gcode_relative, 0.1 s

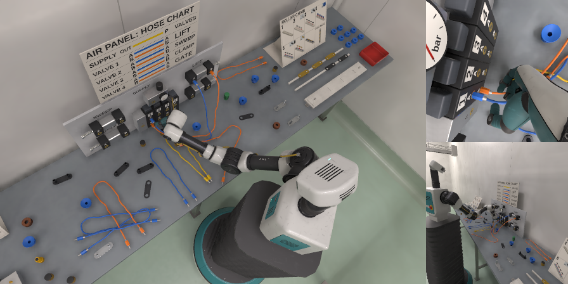R 671 -274 980, 75 26 -61, -35 -63 -70, 12, tips 17 28 107, 17 66 108, 7 43 74, -10 40 66, -21 39 61. Base. Camera 284 337 2301, 7 -43 -90, -92 -37 11

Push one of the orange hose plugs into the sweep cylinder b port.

G91 G1 X-14.6 Y0.6 Z2.5 A-3.3 B1.7 C4.0 S11.0
